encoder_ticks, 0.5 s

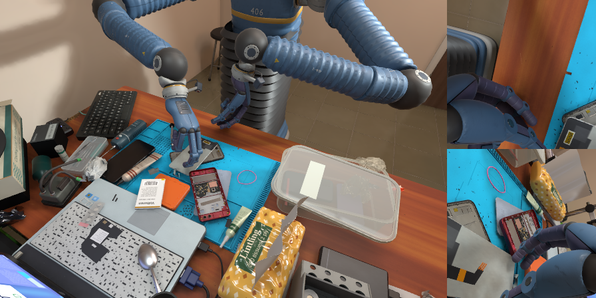R joints 93 22 -90 90 61 -50 8, 849 102 39, 31 -10 -95, 44 90 5, 66, tips 15 1 143, 24 82 142, 6 83 142, -9 32 71. L joints 72 46 -62 118 76 -92 -142, 694 135 59, 61 -44 -66, 64 -23 73, 23, tips 15 -22 144, 23 -60 142, 6 -61 142, -9 -32 71. Torso joints 226. Camera 1224 434 521, -64 -34 -69, -48 88 1
3111,2294,1021,3071,2743,1482,2135,66,15,1,143,24,82,142,6,83,142,-9,32,71,2867,2570,1348,3394,2917,998,430,23,15,-22,144,23,-60,142,6,-61,142,-9,-32,71,226

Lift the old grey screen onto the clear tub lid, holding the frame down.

3111,2290,1010,3066,2735,1487,2145,66,15,0,142,24,83,142,6,83,142,-8,32,71,2868,2570,1349,3394,2918,997,431,23,15,-22,144,23,-61,142,6,-60,142,-9,-31,71,226
